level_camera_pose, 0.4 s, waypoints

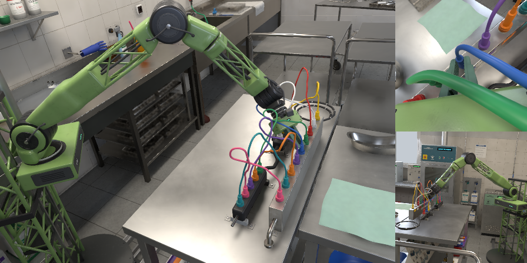R 303 704 932, 38 65 -66, -87 0 -50, 14. Base. Camera 829, -6 53 85, 99 12 0
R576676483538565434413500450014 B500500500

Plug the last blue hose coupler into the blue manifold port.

R576676483538565434413500450028
